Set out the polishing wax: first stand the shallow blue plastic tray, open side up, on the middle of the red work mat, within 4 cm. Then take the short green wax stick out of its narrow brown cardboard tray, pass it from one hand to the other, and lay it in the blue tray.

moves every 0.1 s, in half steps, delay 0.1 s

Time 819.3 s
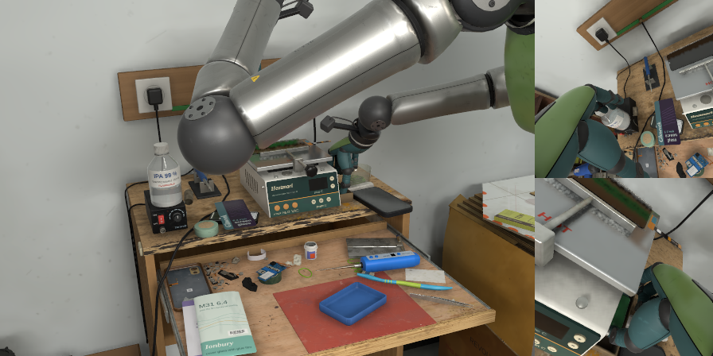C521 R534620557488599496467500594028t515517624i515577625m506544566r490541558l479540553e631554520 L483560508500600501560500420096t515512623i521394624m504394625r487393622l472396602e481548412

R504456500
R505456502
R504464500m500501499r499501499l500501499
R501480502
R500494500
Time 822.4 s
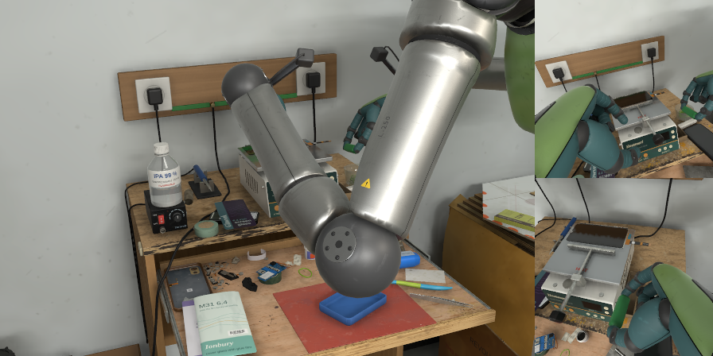C521 R540592538443577470475519595029t515517624i515577625m506545563r490542556l478542551e659558526 L503571503543577547530537412024t515482624i515430625m506457574r490460566l479461560e520579390

R508500460480508527500 L529522491528518485500t500499500i500499500m499500500r500499500l499500500
R508498460480508527500e533552459 L531522492528518483500t500499500l500501500e557530514
R508498460480508527500e533552453 L529522493526520484500t499503501i499494501m500500501l500500501
R508500460479508528500 L529522493528520485500
R508498460479508528500 L529522493528520485500
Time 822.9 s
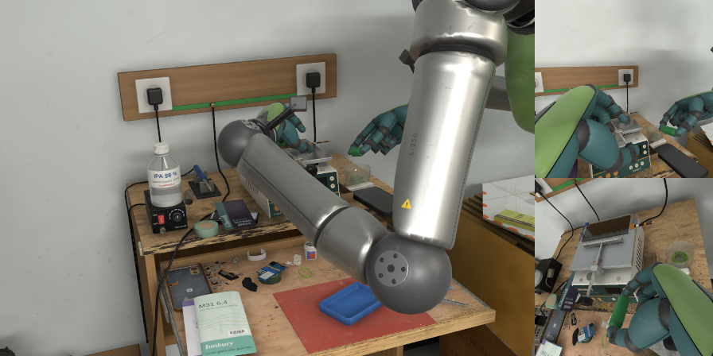C521 R542590527424553462476531592029t515517624i515577625m506545563r490542556l478542551e668570516 L512576501562556555522555420021t515478624i515429625m506457574r490459566l478461560e535585391

R508498458479508529500 L532524494528520483500
R506500461480508527500 L530522495526520484500
R508500458480508527500 L530522495527520485500e508508516
R508498458481508529500 L530524495528520485500e497502510
R508500458479508529500 L529524493528520483500e491502510
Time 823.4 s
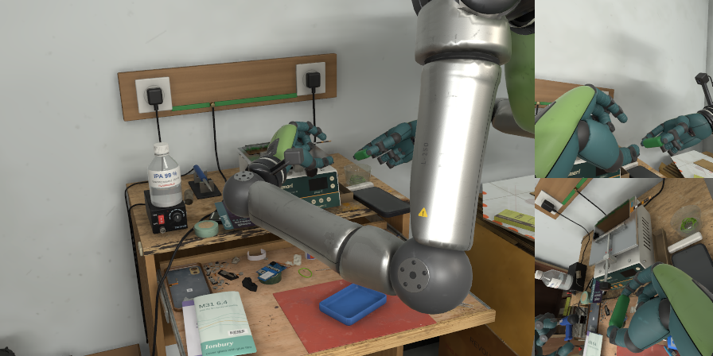C521 R544589515410520461472543586029t515517624i515577625m506545563r490542556l478542551e677584498 L522582499580527553518574435021t515479624i515428625m506457574r490459566l478461560e543590398

R504498462480506527500 L530520495524518484500e496506517
R505500464483506524500 L528520495525518486500e504510526
R505498468485506521500 L525518497523516487500
R504500471486506518500 L521516498519514488500
R501500476489504515500 L518512497514512492500
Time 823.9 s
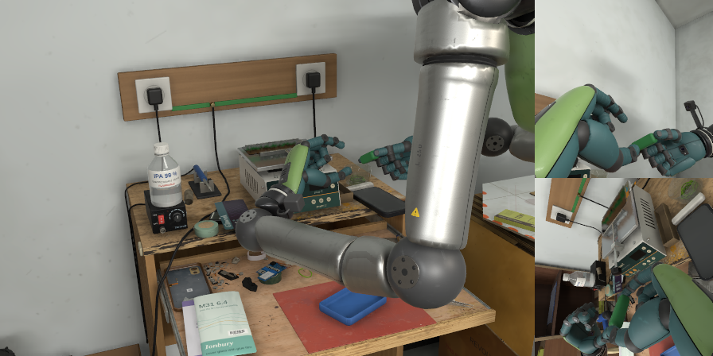C521 R545587506406494466467550580029t515517624i515577625m506545563r490542556l478542551e680591482 L529586498590505544520584450021t515479624i515428625m506457574r490459566l478461560e544593405

R502500482492504512500 L514510497510508494500
R503500490494502507500 L508506499507506495500
hold
hold
hold
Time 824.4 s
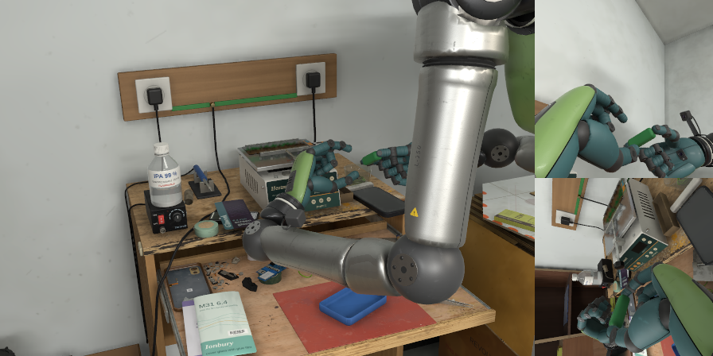C521 R546587503406487468466551579029t515517624i515577625m506545563r490542556l478542551e680593477 L532587497592499539520587454021t515479624i515428625m506457574r490459566l478461560e544594408

L516500507497500503500
L531500514496502506500
L536500516498502505500e499498492
L534500517498502505500e487494484
L528498513498502505500e486494486
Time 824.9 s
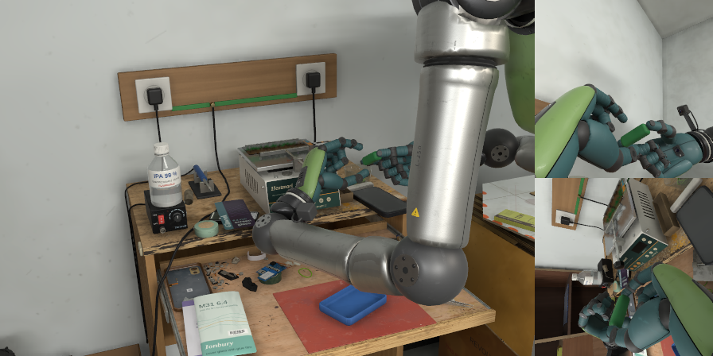C521 R546587503406487468466551579029t515517624i515577625m506545563r490542556l478542551e680593477 L539588501592504538516586452021t515479624i515428625m506457574r490459566l478461560e544593406

L521498509e489496489
L510500505
L503502501498500501500
L500500500
hold
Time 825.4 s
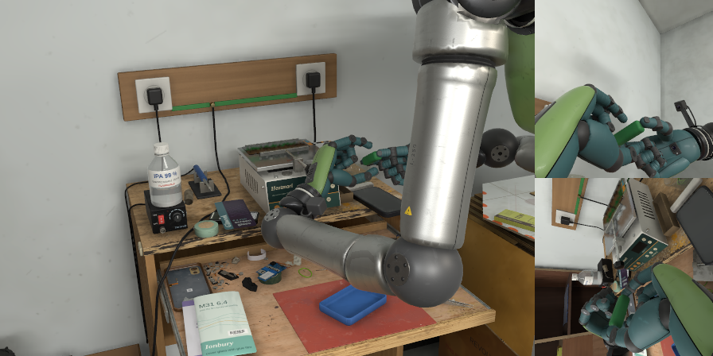C521 R546587503406487468466551579029t515517624i515577625m506545563r490542556l478542551e680593477 L542587502593506537514586451021t515479624i515428625m506457574r490459566l478461560e543592405

L500500500t500496500i500502500
Lt500494500i500504500
Lt500494500i500504500
Lt500495500i500504500
Rt500512498r500501499 Lt500496500i500504500
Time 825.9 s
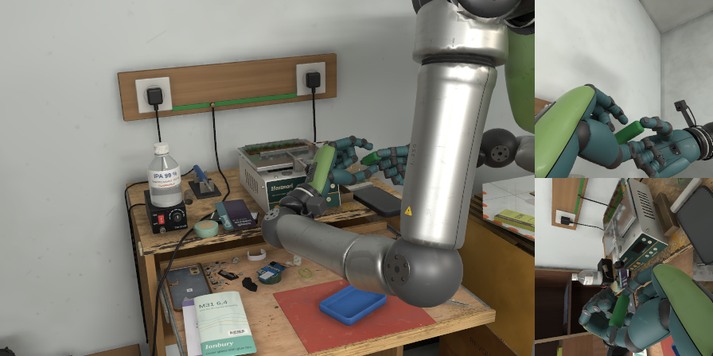C521 R546587503406487468466551579029t515517624i515577625m506545563r490542556l478542551e680593477 L542587502593506538514586451014t515473624i515432625m506457574r490459566l478461560e543592405

Lt500496500i500505500
Lt500496500i500505500
Lt500496500i500505500
Lt500501500i500505500
Lt500501500i500505500
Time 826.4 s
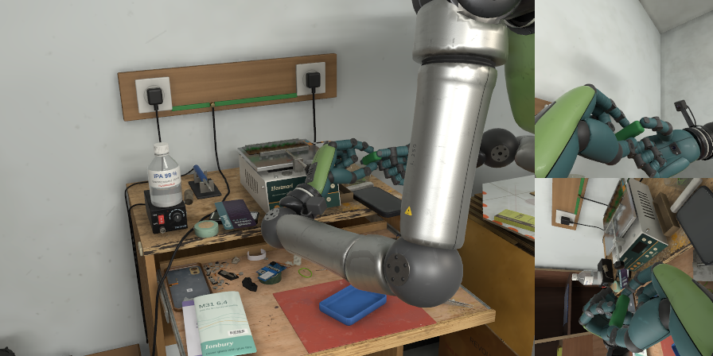C521 R546587503406487468466551579029t515517624i515577625m506545563r490543556l478542551e680593477 L542587502593506538514586451006t515469625i515438626m506457574r490459566l478461560e543592405

Lt500497499i500502499
Lt501491498i501506498m500500498r500500499l501500498
Lt501487497i502509497m500500497r500500497l501500497
Lt501487496i502511496
Lm500500497r500500497l501500497
Lm500500497r500500497
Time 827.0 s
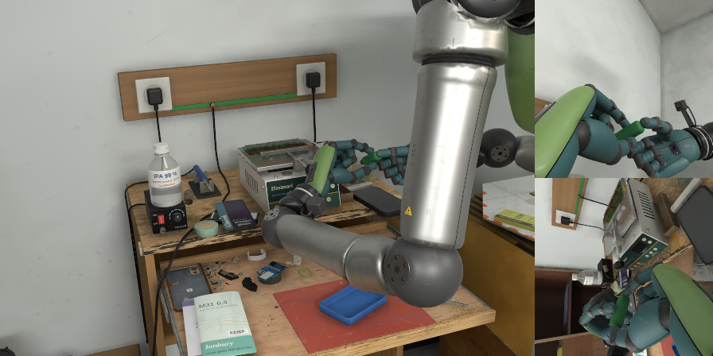C521 R546587503406487468466551579029t514517624i515577625m506545563r490543556l478542551e680593477 L542587502593506537514586451004t515467624i516440625m506456571r490459563l479461556e543592405

Lm500500497l501500498
Lm500500497r500500497l500500498
hold
Rt501509499i501491499 Lm500500497r500500497l500500498
Rt500503500i500497500
R501500502t500499500i500501500 Lm500500497r500499497l500499498
Rt500499500i500501500
Rt500498500i500502500
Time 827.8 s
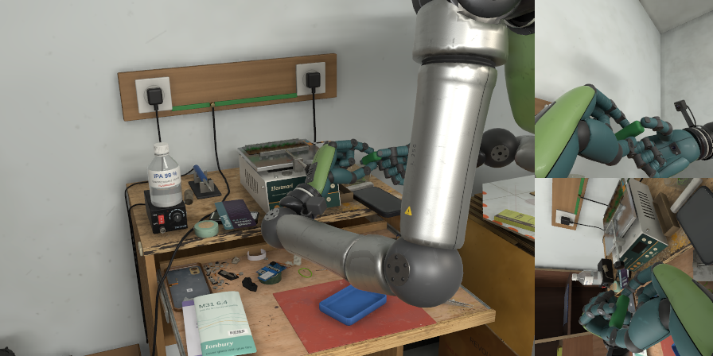C521 R546587504406487468466551579031t514516624i515578625m506545563r490543556l478542551e680593477 L542587502593506538514586451004t515467624i516440625m507456565r491459557l479460552e543592405

Rt500498500i500502500 Lm500499498r499499499l500499499
R503500501t500494500i500506500m500500502r500499501l500499501
R516500507t501490500i500509500m500499506r500499502
R530502512m500500506r500500505l501498505
R546502519m500500506r500499504l501499503 L499504496498500507500
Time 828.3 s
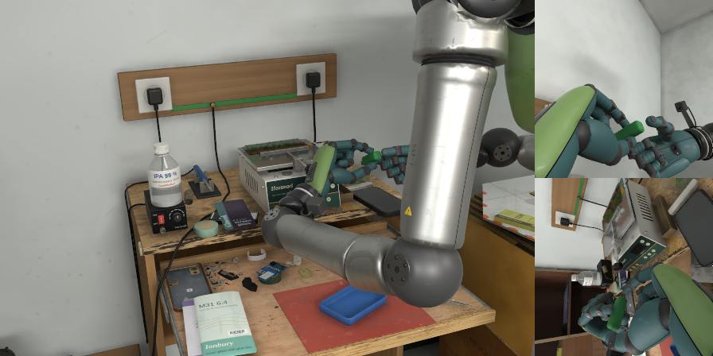C521 R549587505406487468466551579044t515506624i515587625m506544568r490542558l478541553e684592478 L542587502593506538514586451005t515467624i516440625m507455563r490458556l478459551e543592405

R556504523m500500505r500499507l501499506 L496510489494500513500
R558504523m500499504 L495516482493500520500
R555504521m500499503r500499505l500499504 L495520481490500525500
R546504519r500500502e549472522 L493524477487500528500
R538502515m500500501r500500501e540476519 L492526475486500531500
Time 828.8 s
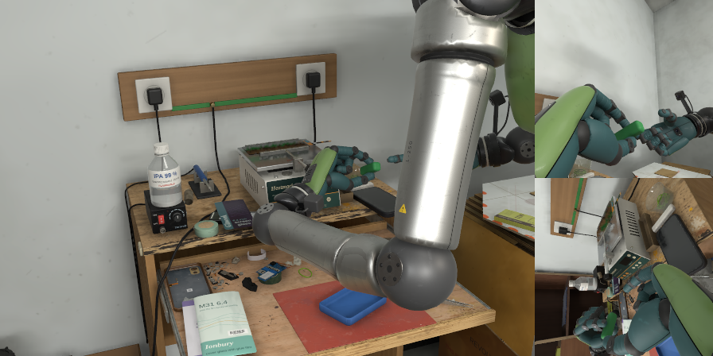C521 R564588511406487468466551579047t515504624i515589625m506543574r490540566l478539559e699585484 L540593497589527536498583444005t515467624i516440625m507455563r490458556l478459551e538589398

R528502513e528482513 L492526475487500533500
R521502509e521486509 L492526475487500533500
R510500505e510492505 L492526475487500533500
Re504498500 L492526475487500533500
L494526474487500533500
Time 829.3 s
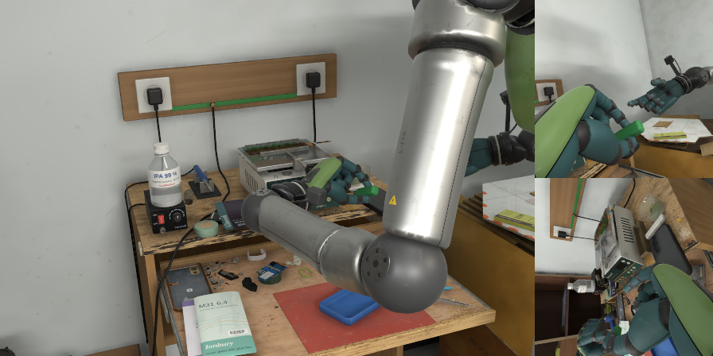C521 R569589513406487468466551579047t515504624i515589625m506543574r490540566l478539559e704582486 L538602490575558531473570434005t515467624i516440625m507455563r490458556l478459551e532583388

R500500500 L495526476486500531500
L493526477486500531500
L492526475487500533500
L494530472487500533500
L495534472487500533500
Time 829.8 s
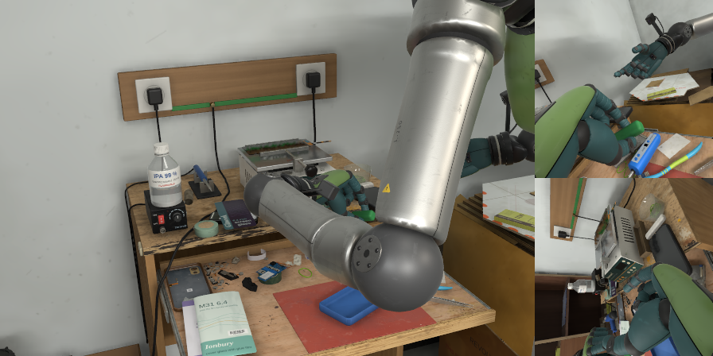C521 R569589513406487467466551579047t515504624i515589625m506543574r490540566l478539559e704582486 L535610483554582522454550426004t515467624i516440625m507455563r490458556l478459551e528576380

L495536472486500531500
L493538471487500533500
L494538472487500533500
L495536476486500531500
L497534480486500531500
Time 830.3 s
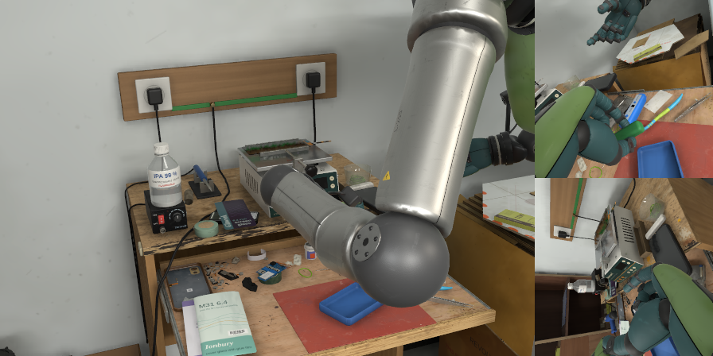C521 R569589513406487468466551579047t515504624i515589625m506543574r490540566l478539559e704582486 L533620476529595511444526422004t515467624i516440625m507455563r490458556l478459551e528572374

L497532482487498533500
L501526485488500530500
L500524489490500525500
L499532492494500517500
L499540492
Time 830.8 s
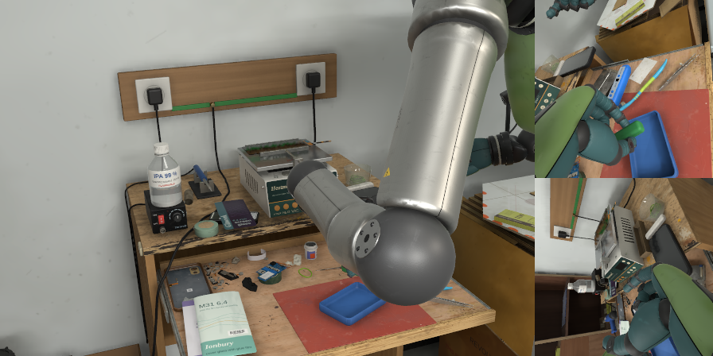C521 R569589513406487468466551579047t515504624i515589625m506543574r490540566l478539559e704582486 L531630471501600500440501420004t515467624i516440625m507455563r490458556l478459551e529570371

L499540496499500503500
L499534498
L500520500
hold
hold
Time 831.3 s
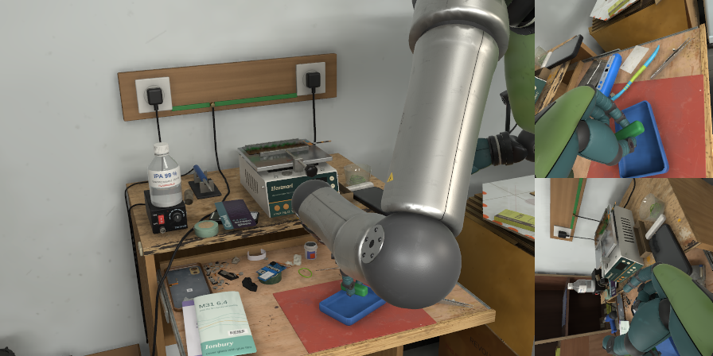C521 R569589513406487468466551579047t515504624i515589625m506543574r490540566l478539559e704582486 L531637470500600500440500420004t515467624i516440625m507455563r490458556l478459551e530571372

hold
L500514500
L498530501
L499530503
L498520501
L500510500
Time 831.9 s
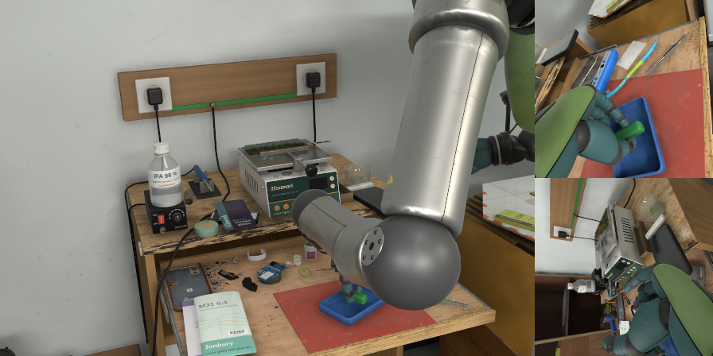C521 R569589513406487468466551579047t515504624i515589625m506543574r490540566l478539559e704582486 L531642470500600500440500420004t515467624i516440625m507455563r490458556l478459551e530572373

L500504500
hold
hold
Lt502491498i501508498r500499500
L500502500t500497499i500503499
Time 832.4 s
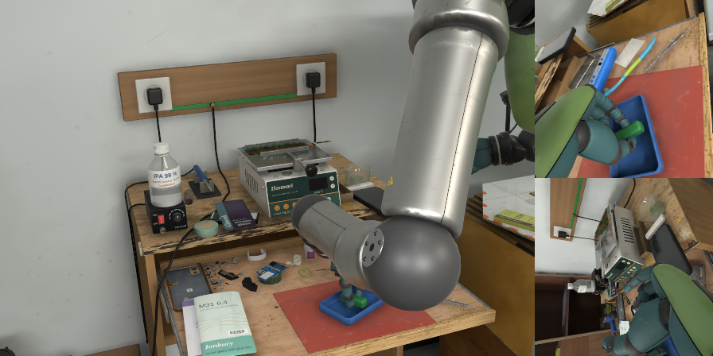C521 R569589513406487468466551579047t515504624i515589625m506543574r490540566l478539559e704582486 L530643470500600500440500420005t515467624i516440625m507455563r490458556l478459551e530572374

Lt500501500i500499500r500501500
Li500499500r500501500
Lt500502500i500498500
L500496500t500502500i500498500
L500484500t500506500i500495500m500500502r500500501l500501501
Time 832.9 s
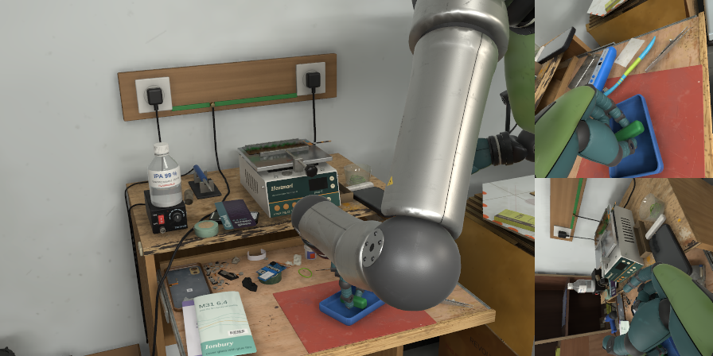C521 R569589513406487468466551579047t515504624i515589625m506543574r490540566l478539559e704582486 L530643470500600500440500420009t515470624i516437625m507455563r490459556l478459551e530572373

L500468500t500507500i500493500r500501502l501502503
L500450500t500506500i499494500m500501507r500501506l500501505
L500438500i499496500m500500506r500501505
L500432500m500500506l500500502e491486488
L500428500t500501500i500499500m500500505r500500502l501500502e490486491
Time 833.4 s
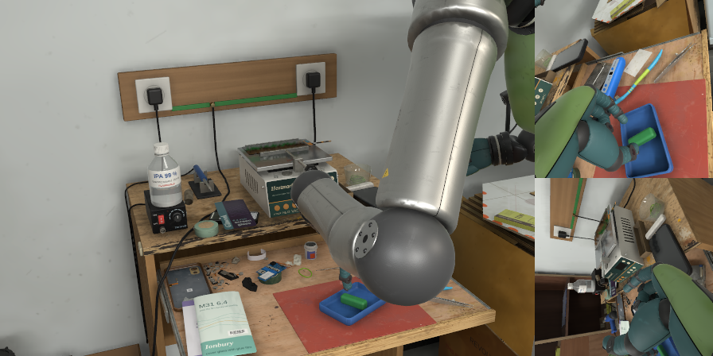C521 R569589513406487468466551579047t515504624i515589625m506543574r490540566l478539559e704582486 L530629471500600500440500420019t515477624i515429625m507456570r490460562l478460556e528569371

L500434500m500501504r500500502e486486492
L500442500r500500502e485488495
L500452500r500500502l500500502
L500462500r500500502
L500478500
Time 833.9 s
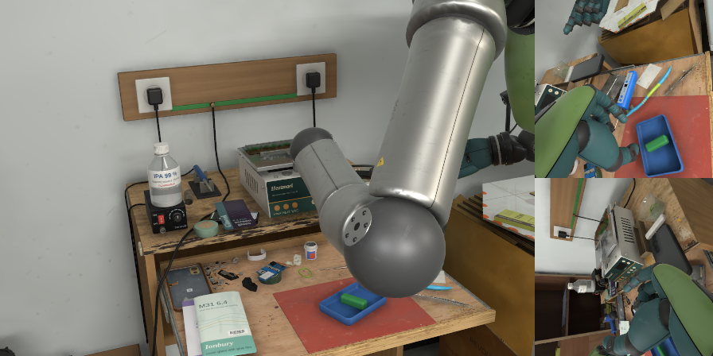C521 R569589513406487468466551579047t515504624i515589625m506543574r490540566l478539559e704582486 L530614470500600500440500420019t515477624i515429625m507457574r490460565l478461559e524565369

Lr500500501l500500501
hold
hold
hold
hold
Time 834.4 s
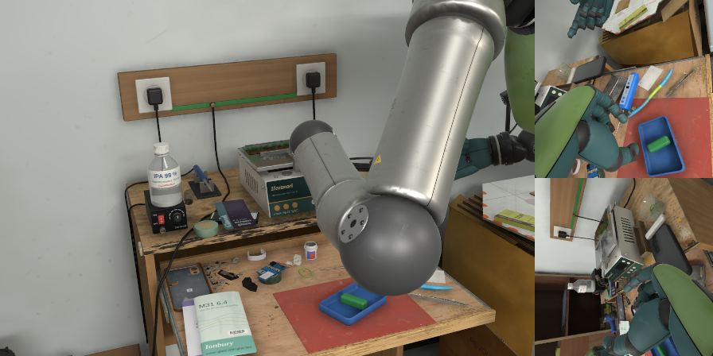C521 R569589513406487468466551579047t515504624i515589625m506543574r490540566l478539559e704582486 L530613470500600500440500420019t515477624i515429625m507457574r490460566l478461559e524565369

hold
hold
hold
hold
hold
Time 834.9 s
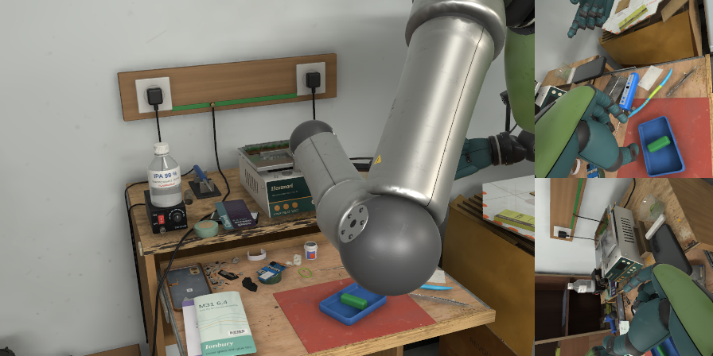C521 R569589513406487468466551579047t515504624i515589625m506543574r490540566l478539559e704582486 L530613470500600500440500420019t515477624i515429625m507457574r490460566l478461559e524565369

done
